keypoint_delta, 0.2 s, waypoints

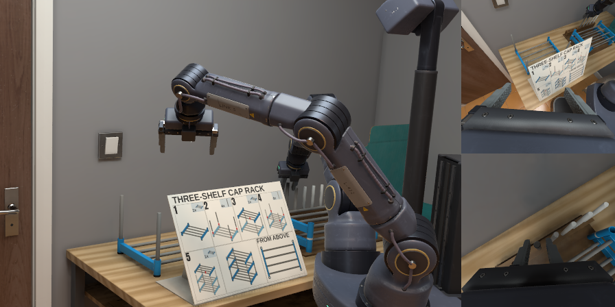R 250 521 2294, -9 82 56, 99 0 16, 32. L -92 254 1491, -5 76 65, 100 0 8, 110. Base. Camera 677, 1 17 98, 100 -6 0

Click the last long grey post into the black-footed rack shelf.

R499517511501499500501499500 L500500500 B500500500
